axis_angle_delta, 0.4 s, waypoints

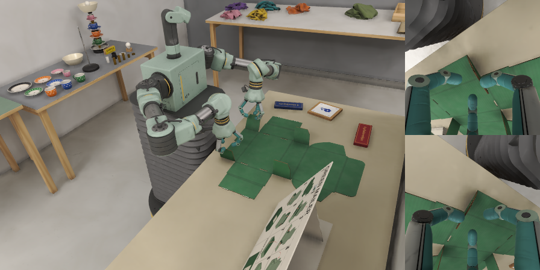R 370 -148 75, 0 16 -99, -1 99 16, 39, tips 0 -24 129, 26 15 132, -26 15 132. L 368 115 75, 0 -17 -99, -1 99 -17, 38, tips 0 23 129, 25 -14 133, -25 -14 133. Base. Camera 904 -1035 878, -49 66 -58, 84 54 -8

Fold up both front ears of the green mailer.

right position: 0.0 5.4 -0.7; rotation: 1.00 0.02 0.02 3.2; gripper: 4.1; thumb: 0.0 -0.2 0.5; index: 0.0 0.0 0.0; middle: 0.0 0.0 0.0
left position: 0.1 -5.4 -0.7; rotation: -1.00 0.01 -0.02 2.7; gripper: 4.1; thumb: 0.0 0.3 0.4; index: 0.0 0.0 0.0; middle: 0.0 0.0 0.0
base: 0.0 0.0 0.0
